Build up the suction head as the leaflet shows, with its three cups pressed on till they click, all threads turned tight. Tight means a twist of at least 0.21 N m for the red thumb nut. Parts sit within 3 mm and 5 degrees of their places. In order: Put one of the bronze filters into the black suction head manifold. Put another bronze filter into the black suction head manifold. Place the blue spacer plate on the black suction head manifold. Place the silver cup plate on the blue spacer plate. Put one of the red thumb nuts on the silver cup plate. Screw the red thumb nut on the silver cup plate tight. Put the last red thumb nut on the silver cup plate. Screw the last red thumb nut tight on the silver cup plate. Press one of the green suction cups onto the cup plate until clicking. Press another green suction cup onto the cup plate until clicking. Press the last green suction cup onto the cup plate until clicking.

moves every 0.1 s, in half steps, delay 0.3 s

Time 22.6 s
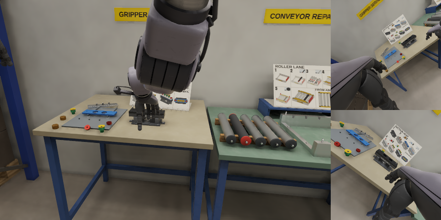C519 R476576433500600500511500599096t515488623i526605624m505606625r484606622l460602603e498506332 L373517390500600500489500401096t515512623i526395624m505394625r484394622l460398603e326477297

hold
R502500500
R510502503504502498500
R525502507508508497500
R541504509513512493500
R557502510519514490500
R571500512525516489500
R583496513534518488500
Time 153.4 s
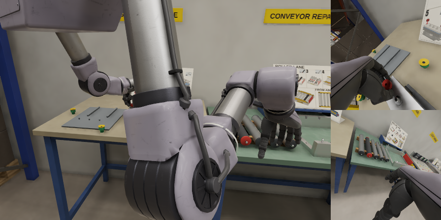C519 R572568373500600500571500571096t515488623i526605624m505606625r484606622l460602603e500537298 L453583512501600501598499482023t515473624i522435625m505434626r489460566l473463560e433535438

L501500498t501489497i500505498m500506497r500500498l500500498
Lt501481494i499509497m500510496r500500497
L501500498500508500500t501482494l500500497
L501500498500548500500t501487496i499507498m500508497r500500497
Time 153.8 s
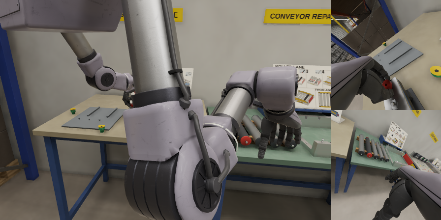C519 R572568373500600500571500571096t515488623i526605624m505606625r484606622l460602603e501537298 L453583512500600500600500493022t515473625i522436626m505435626r489460566l473463560e435534441

L500500500500590500500t501485495i499509497m500509496r500500497l500500498
L499500497500610500500t501484495l500500498
L499500497500614500500t501482494i499510497m500510496r500500497l500500498
L498500499500614500500t500481494l500500498
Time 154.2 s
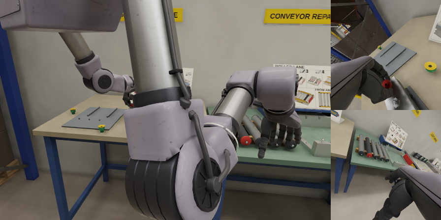C519 R572567373500600500571500571096t515488623i526605624m505606625r484606622l460602603e501537298 L453583512500600500592500460019t516471624i522437625m505436625r489460561l473463556e431538434

L498500499501614498500r500499497l500499498
L498500499501614498500l500499498
L496500498501614498500
L496498498501614498500r500499499l500499498
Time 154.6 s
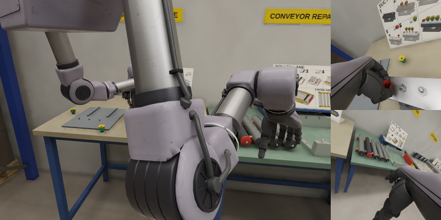C519 R572567373500600500571500571096t515488623i526605624m505606625r484606622l460602603e501537298 L453583512499600499531499405019t516471624i522437625m505436625r489460558l473462554e413543423

L496498500501614498500
L497500501501618498500
L497500501499616497500r500498499l500499499
L496498503498614499500
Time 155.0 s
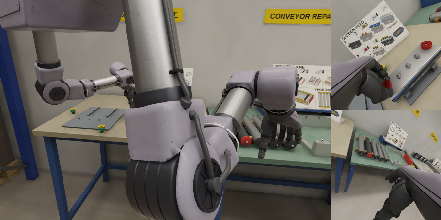C519 R572567373500600500571500571096t515488623i526605624m505606625r484606622l460602603e501537297 L453583512499600500449499414019t516471624i522437625m505436625r488458557l472461551e390540427

L496500503498612499500
L496500503498614499500
L496498503498616499500
L498498504498616499500
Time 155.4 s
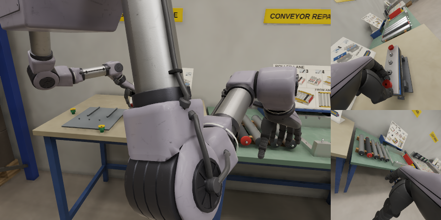C519 R572568373500600500571500571096t515488623i526605624m505606625r484606622l460602603e501537298 L453584511499600500402499481019t516471624i522437625m505436625r488457556l472460550e380531445

L498500504498614499500t499486496i499508498m500507498
L500500504498616499500t499495499i500503499m500502499
L501498503499608502500t500501500i500500499m500500499
L502498501499568502500i500500499m500500499
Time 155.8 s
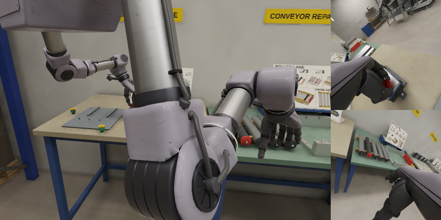C519 R572568373500600500571500571096t515488623i526605624m505606625r484606622l460602603e500537298 L452584511500600501415499553019t517470624i522437625m505436625r488457556l472460550e390528456

Lt500501500i500500499m500499500
Lt499501499i500499500
L502498501499500502500t499503500i500497501m500497501
Lt499506500i501493501m500495500r500501503l500501503
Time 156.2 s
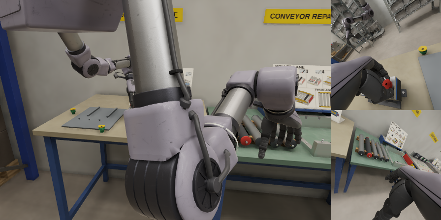C519 R572567373500600500571500571096t515488623i526605624m505606625r484606622l460602603e500537298 L452583512501600500461500592022t517472624i522435625m505435625r488457556l472460550e413525464

L500500500i501495500r500501505l500501504
Lt499503501r500501505l500501505
Lr500501505l500501505
L499500502500476500500r500501505l500501504
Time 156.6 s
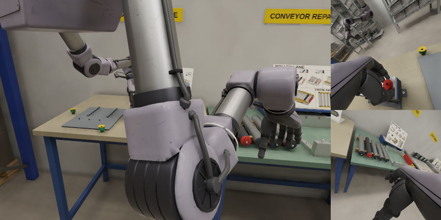C519 R572567373500600500571500571096t515488623i526605624m505606625r484606622l460602603e501537298 L453583512500600500462500592031t516476624i523430626m505431625r488457557l472461552e414524464

L499502502500430500500t500499500r500502504l500501503
L496500500500398500500r500501503
L497500496500384500500l500500501
L502498496499384497500l500500501
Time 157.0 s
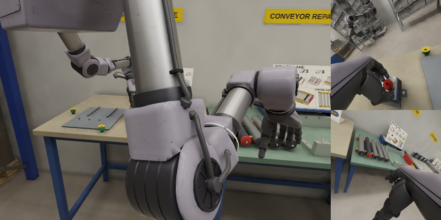C519 R572567373500600500571500571096t515488623i526605624m505606625r484606622l460602603e501537298 L453583512500600500442499581034t515478625i523429625m505429625r489459565l473462558e407526463

L504500500502384496500
L506502506501382498500m500497501
L505500498501382498500
L502500496502384496500
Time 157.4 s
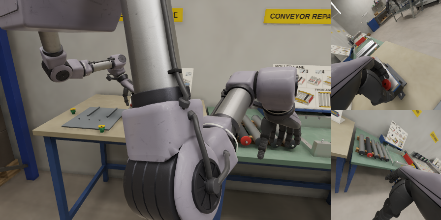C519 R572568372500600500571500571096t515488623i526605624m505606625r484606622l460602603e501537297 L452583511499600500402499521033t515478625i523429625m505431625r489460566l473462559e387528455

L503498499504386497500
L503498499503386499500
L504498500502384501500
L502500501502384501500
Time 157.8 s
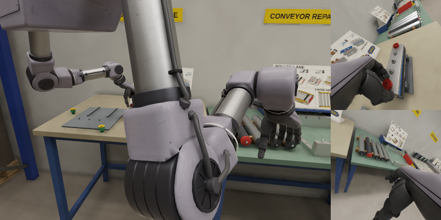C519 R572568373500600500571500571096t515488623i526605624m505606625r484606622l460602603e501537298 L452584512500600499420499440034t515477625i523429625m505429625r489459566l473462559e380534438

L504500502502384501500
L502500501501386503500
L502498501501386503500
L502498501501384503500t500495500i500503500m500503500
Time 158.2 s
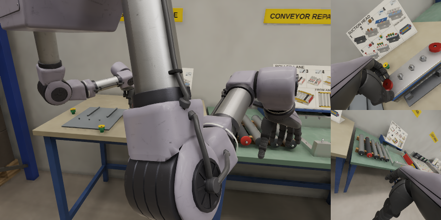C519 R572567373500600500571500571096t515488623i526605624m505606625r484606622l460602603e501537298 L453583512501600499492499400034t515477625i523429625m505429625r489459566l473462559e398543424

L502500501501384503500t500494500i500504500m500505500
L502498501499384502500t500494500i500504500m500505500
L502498501499384502500t500499500i500504500m500505500
L499498502498410504500i500504500m500505500
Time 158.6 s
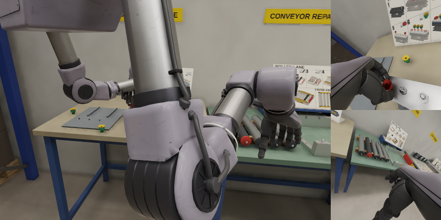C519 R572568373500600500571500571096t515488623i526605624m505606625r484606622l460602603e500537298 L453584512501600500577499436028t515474625i522431625m505431625r489459566l473462560e425541429

L499498502498454504500i500504500m500501500
Li500504500
Lt500497499i500499500m500502499
Lt501489497i500503499m500506498r500500499l500500499
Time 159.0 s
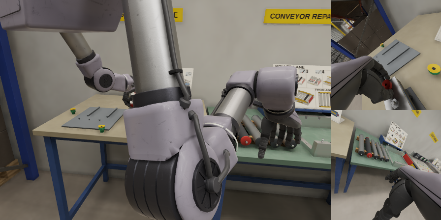C519 R572568373500600500571500571096t515488623i526605624m505606625r484606622l460602603e501537298 L453583512500600500600500492023t515474625i522435625m505435626r489459566l473462559e435534441

Lt502482495i499507498m500509497r500500497l500500497
L500500500500508500500t502484496
L500500500500546500500i499508498r500500497
L500500500500588500500r500500497l500500498
L499500497501610498500t501485496m500508497l500500498
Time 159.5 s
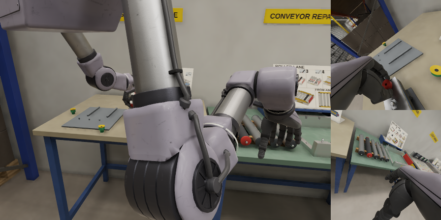C519 R572568373500600500571500571096t515488623i526605624m505606625r484606622l460602603e501537298 L453583512500600500600500493020t515472624i522436625m505436625r489459565l473462558e435534441

L500500500501614498500t501482495i499509497m500509497r500500497l500500498
L498500499502616501500t501480494i499510497m500509496l500500498
L498500499503616499500t501479493m500510496r500499497l500499498
L498500499501616498500r500499497l500499498
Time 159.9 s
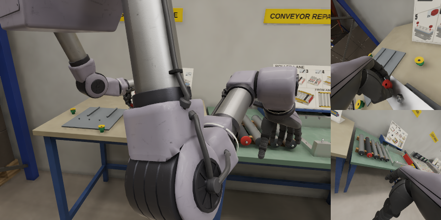C519 R572568373500600500571500571096t515488623i526605624m505606625r484606622l460602603e501537298 L453583512500600499582500443020t516471624i522436625m505437625r489459561l473462555e427540431

L498498499501616498500m500509496l500499498
L498498499501614498500
L497498501501614498500i499511496r500499499l500499499
L497498501498616499500
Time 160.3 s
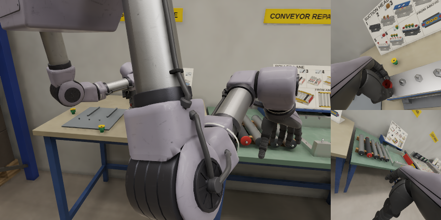C519 R572568373500600500571500571096t515488623i526605624m505606625r484606622l460602603e501537297 L453583512499600500499500400019t516471624i522436625m505437625r488458557l473461553e402543422

L497498501498616499500
L497498501498616499500
L497498501498616499500
L497498501496616498500
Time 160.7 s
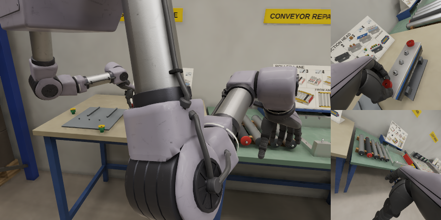C519 R572568372500600500571500571096t515488623i526605624m505606625r484606622l460602603e501537297 L453584511499600500432499426019t516471624i522436625m505437625r488458556l472461551e386538431

L498498504496616498500t500481494m500510496l500499499
L498498504498614499500
L499498502498616499500t500486496i499509498m500508497
L499498502497614501500t500495499i500503499m500502499l500501501
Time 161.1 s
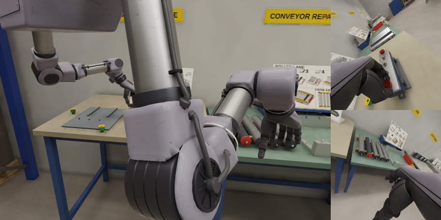C519 R572568373500600500571500571096t515488623i526605624m505606625r484606622l460602603e501537298 L453584511499600501401499513019t516470624i522436625m505437625r488457556l472460551e385528453

L501498503497606501500t501500500i500499500m500499500
L502498501496568503500t500501500
L500496500498526504500
Lt499501500i500500499m500499500
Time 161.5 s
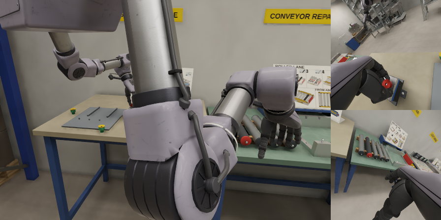C519 R572568373500600500571500571096t515488623i526605624m505606625r484606622l460602603e500537298 L452584512501600501436500577020t516471624i522435625m505436625r488457556l472460551e404526462

L498500499t499502500i500498500m500497500
Lt500506500i501494500m500493500r500501503l500501502
L500500500500492500500t500505500r500502506l500501504
L500500500500454500500i500497500m500497500r500503507l500501505
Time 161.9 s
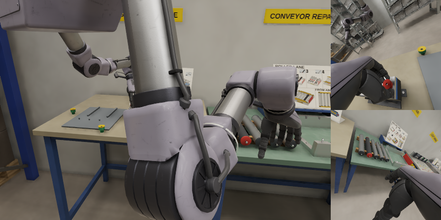C519 R572568373500600500571500571096t515488623i526605624m505606625r484606622l460602603e501537298 L452583512500600500462500592024t516473624i522433625m505434626r488457556l472461552e414524464

L497502501500410500500r500501506l500501505
L496500498500388500500r500500504l500501504
L499498497499386497500
L504500497499386497500r500500502
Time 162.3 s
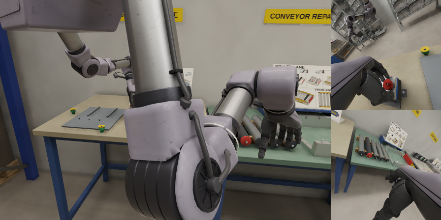C519 R572567373500600500571500571096t515488623i526605624m505606625r484606622l460602603e501537298 L453583512500600501450499586034t515477624i523428625m505428626r489460561l473462555e410525463

L504502505501384498500
L504502500501384498500
L502500496502382496500
L504500497502384496500
